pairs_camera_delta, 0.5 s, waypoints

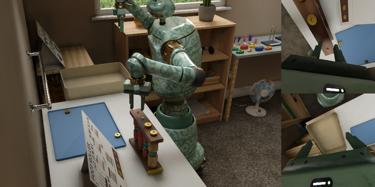R -123 -412 1876, -1 88 48, 16 47 -87, 110. L -15 60 1352, -1 89 47, -97 -12 22, 38. Base. Camera 933, 1 -88 -47

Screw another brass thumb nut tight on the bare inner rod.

R: position x=+0 y=+0 z=+0 | L: position x=-41 y=-18 z=+56 rotation rx=+0.7 ry=-51.1 rz=-27.5 | base forward=+0 left=+0 turn_left=+0.0
